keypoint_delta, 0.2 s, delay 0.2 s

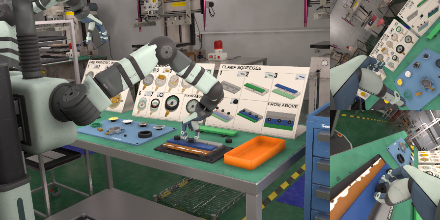R 71 451 1361, 0 100 0, -79 0 61, 19, tips 12 22 104, 20 52 105, 5 54 105, -9 36 49. L -288 79 1608, 0 100 0, -64 0 -77, 81, tips 13 10 103, 18 -89 104, 3 -89 105, -11 -90 102. Base. Camera 1298, -1 24 97, 100 6 0

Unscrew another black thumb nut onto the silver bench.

R501500499493500529510500468t502518495i499493498m500491497r500500499 L500500500 B500500500
